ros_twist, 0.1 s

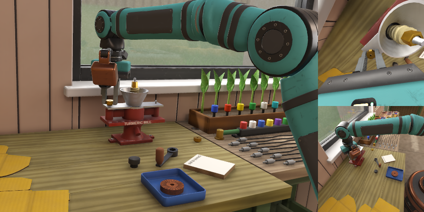R 843 327 135, 0 0 -100, -42 -91 0, 23. Camera -184 552 372, 91 -34 -23, -34 -94 7

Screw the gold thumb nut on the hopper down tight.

twist: {linear: {x: 0.000, y: 0.000, z: 0.000}, angular: {x: 0.00, y: 0.00, z: -2.13}}
gripper: {position: 0.000}
